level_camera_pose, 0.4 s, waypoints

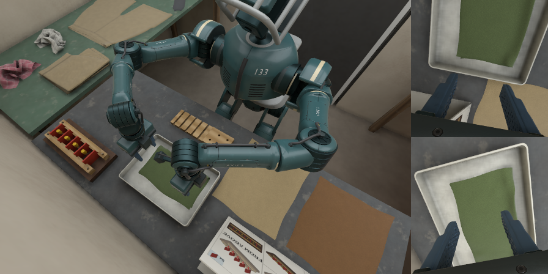R -231 622 303, -1 100 -1, 57 1 82, 58. L -64 616 183, -1 100 -1, 58 2 82, 58. Base. Camera 1576, -3 87 49, 100 4 0
R442655326499600499557501582058 L484654296499600499558502582058 B500500500

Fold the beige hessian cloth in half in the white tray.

R444653326500600500557500582061 L485652297499600499558501582061
